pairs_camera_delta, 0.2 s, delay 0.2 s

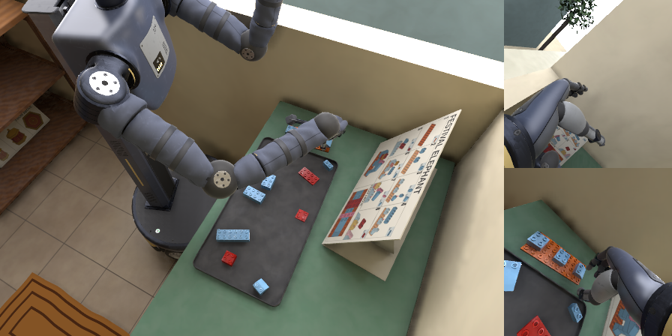R 240 -90 1140, 12 55 83, 37 -80 47, 27, tips 15 18 124, 15 76 125, 6 44 74, -10 40 66, -22 39 60. L 206 -391 729, 16 84 -52, -99 14 -8, 96, tips 15 12 123, 21 -106 124, 4 -106 125, -13 -107 122, -28 -104 102. Camera 1785, -5 -52 -85

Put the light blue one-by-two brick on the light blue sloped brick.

R: position x=+0 y=+11 z=-13 rotation rx=-2.7 ry=-0.6 rz=-14.2 grip=-1 thumb thumb_x=+0 thumb_y=-1 thumb_z=+0 index index_x=+0 index_y=+1 index_z=+1 middle middle_x=+0 middle_y=+0 middle_z=+0 ring ring_x=+0 ring_y=+0 ring_z=+0 little little_x=+0 little_y=+0 little_z=-1 | L: position x=+0 y=+0 z=+0
